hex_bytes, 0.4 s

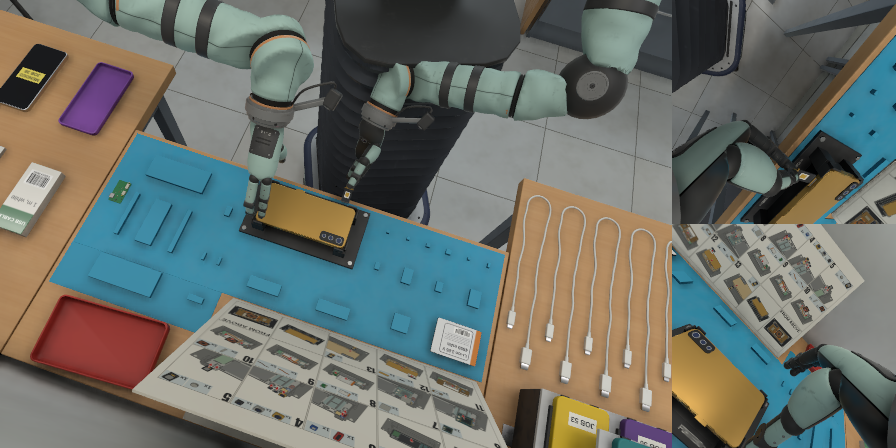R -57 608 300, 0 100 0, -31 0 -95, 81, tips 13 -10 103, 18 89 104, 3 90 105. L 79 689 346, -45 6 -89, 5 -99 -9, 0, tips 13 -35 104, 14 -44 105, 5 -37 56. Base. Camera 724, 7 93 36, 100 -8 0

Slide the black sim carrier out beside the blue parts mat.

801804802800800800000800800800800800800800800800B8187C7AE800800800FFF8008008008008008008007FF7EE800800800
